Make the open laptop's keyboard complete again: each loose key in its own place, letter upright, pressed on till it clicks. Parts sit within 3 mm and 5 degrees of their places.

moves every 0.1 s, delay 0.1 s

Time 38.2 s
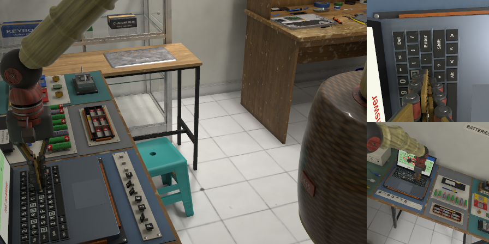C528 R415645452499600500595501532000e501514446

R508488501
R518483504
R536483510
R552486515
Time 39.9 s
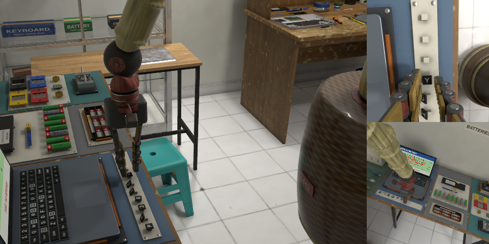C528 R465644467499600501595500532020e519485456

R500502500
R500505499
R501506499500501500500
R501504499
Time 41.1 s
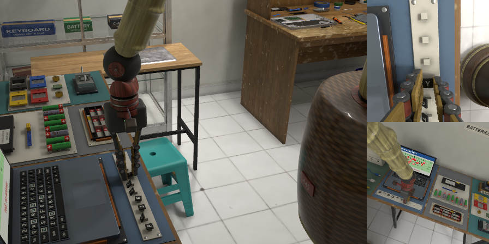C528 R465647467500600500595500532015e518487457

R501498499500500500493
hold
hold
R497493497
R491488493500498501500
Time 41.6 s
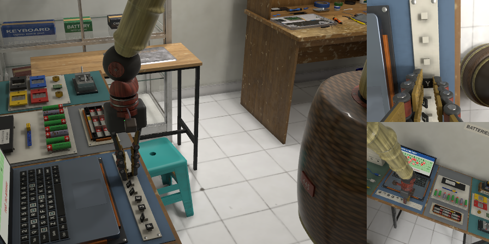C528 R465647467500600500595500532014e518487456

R477484484500492501500
R465485476500483500500
R453488469500469499500
R446491465500457500500
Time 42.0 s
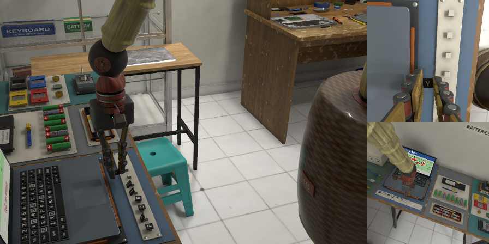C528 R453641460500600500587500548014e514489450

R444493464500449500500
R446495465500445501500
R452498468500446501500
R458500472499449501500
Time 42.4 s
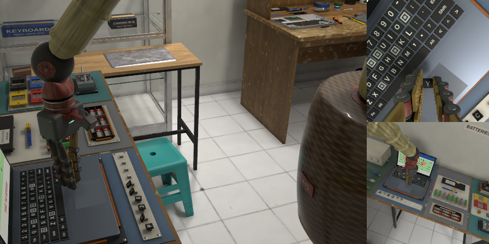C528 R429639444501600501530499595014e506500441

R467503479499458501500
R477505485500468501500
R488505492500479501500
R495502496500489501500
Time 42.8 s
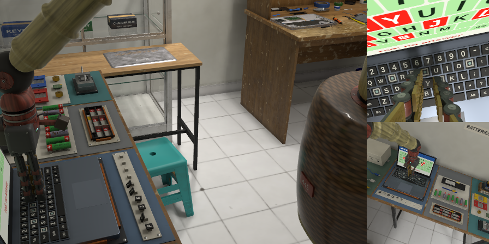C528 R416642436500600501474499597014e501511437

R500500499499496501500
hold
R502499501
hold
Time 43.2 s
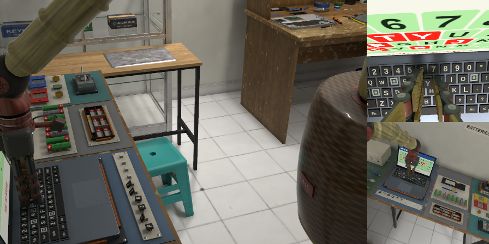C528 R415642435500600500468500595014e501511437

hold
hold
hold
R502498501
hold
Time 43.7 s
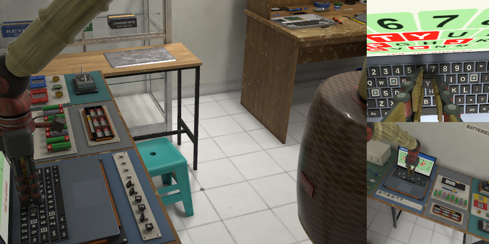C528 R415642435500600500468500595014e501511437

hold
hold
R501500499
R500502499
R500503499
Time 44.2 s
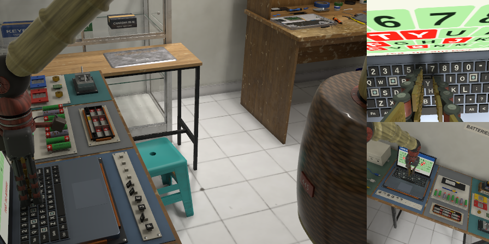C528 R415643435500600500468500595014e501512437

R501502500
R501499500500499501500
R502498500500499501510
hold
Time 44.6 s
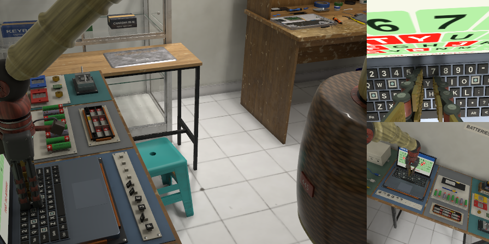C528 R415644435499600500467500595014e501512437

hold
R501498500
hold
R501498500500500500496
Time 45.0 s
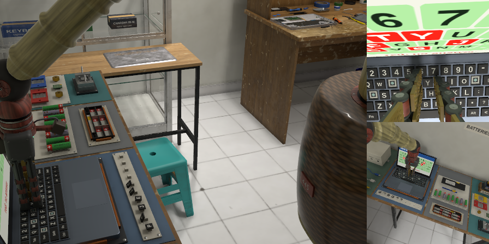C528 R415644435499600500467500594024e501512437

hold
hold
hold
hold
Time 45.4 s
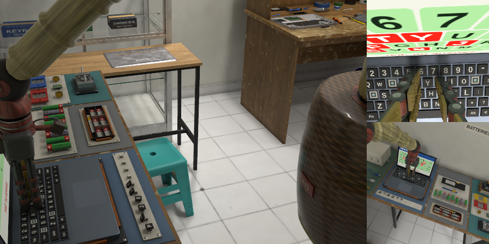C528 R415644435499600500467500594017e501513437

hold
R502497500
R502496500500500500483
hold
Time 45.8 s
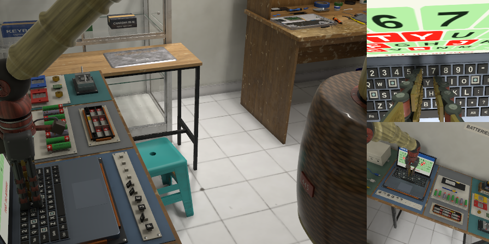C528 R415644435499600500467500594017e501512437

R501497501
hold
hold
hold
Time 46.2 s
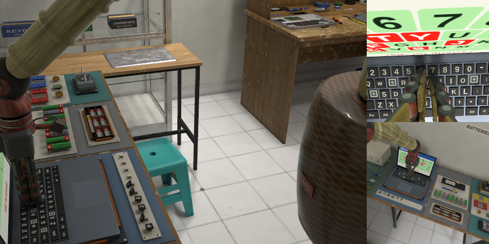C528 R415643436499600500467500594000e501512437

R502498500
hold
R502499500
R501501500
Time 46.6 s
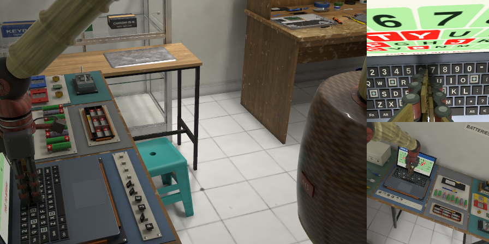C528 R415643436499600500467500594000e501512437

R501502500
R502504500
R503505500
R504507500
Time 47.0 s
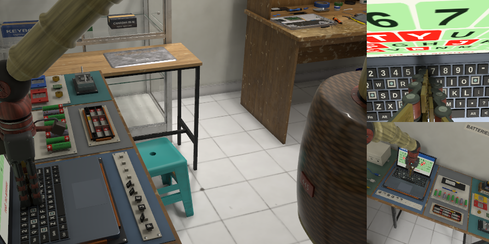C528 R415645436499600500467500594000e501513437

R505509500
R505509500
hold
hold
